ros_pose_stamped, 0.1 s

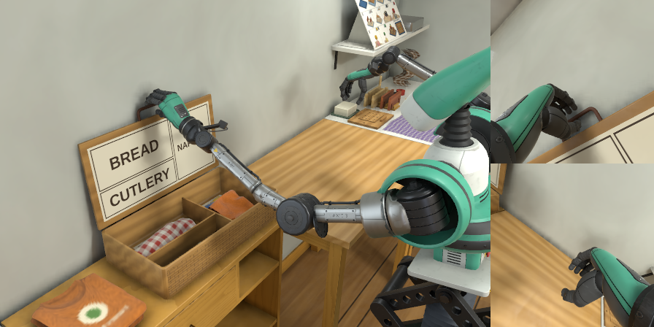R 530 -467 1099, 9 1 -100, 100 2 9, 41, tips 15 19 124, 21 75 125, 4 75 125, -12 75 122, -28 77 109. L 847 228 1214, 97 -4 -25, -25 1 -97, 20, tips 15 -29 124, 21 -65 125, 4 -64 125, -13 -65 122, -27 -67 109. Base. Camera -155 1133 1712, 53 -71 -46, -80 -60 0
right_pose: {position: {x: 0.5297, y: -0.4667, z: 1.0988}, orientation: {x: 0.699, y: 0.713, z: 0.034, w: 0.030}}
right_gripper: {position: 0.0406}
right_thumb: {thumb_x: 0.0150, thumb_y: 0.0192, thumb_z: 0.1244}
right_index: {index_x: 0.0208, index_y: 0.0746, index_z: 0.1250}
right_middle: {middle_x: 0.0037, middle_y: 0.0749, middle_z: 0.1251}
right_ring: {ring_x: -0.0122, ring_y: 0.0747, ring_z: 0.1218}
right_little: {little_x: -0.0276, little_y: 0.0771, little_z: 0.1091}
left_pose: {position: {x: 0.8468, y: 0.2280, z: 1.2140}, orientation: {x: -0.547, y: 0.571, z: -0.443, w: 0.422}}
left_gripper: {position: 0.0204}
left_thumb: {thumb_x: 0.0151, thumb_y: -0.0291, thumb_z: 0.1244}
left_index: {index_x: 0.0210, index_y: -0.0646, index_z: 0.1252}
left_middle: {middle_x: 0.0038, middle_y: -0.0644, middle_z: 0.1250}
left_ring: {ring_x: -0.0128, ring_y: -0.0647, ring_z: 0.1218}
left_little: {little_x: -0.0273, little_y: -0.0668, little_z: 0.1092}
base: {forward: 0.0000, left: 0.0000, turn_left: 0.000}

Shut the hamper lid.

right_pose: {position: {x: 0.5298, y: -0.4669, z: 1.0988}, orientation: {x: 0.699, y: 0.713, z: 0.034, w: 0.030}}
right_gripper: {position: 0.0410}
right_thumb: {thumb_x: 0.0150, thumb_y: 0.0193, thumb_z: 0.1244}
right_middle: {middle_x: 0.0041, middle_y: 0.0752, middle_z: 0.1254}
right_ring: {ring_x: -0.0126, ring_y: 0.0748, ring_z: 0.1221}
right_little: {little_x: -0.0275, little_y: 0.0771, little_z: 0.1091}
left_pose: {position: {x: 0.8532, y: 0.2283, z: 1.2139}, orientation: {x: -0.547, y: 0.571, z: -0.442, w: 0.423}}
left_gripper: {position: 0.0201}
left_thumb: {thumb_x: 0.0143, thumb_y: -0.0292, thumb_z: 0.1242}
left_middle: {middle_x: 0.0038, middle_y: -0.0649, middle_z: 0.1250}
left_little: {little_x: -0.0272, little_y: -0.0666, little_z: 0.1092}
base: {forward: -0.0001, left: 0.0000, turn_left: 0.000}
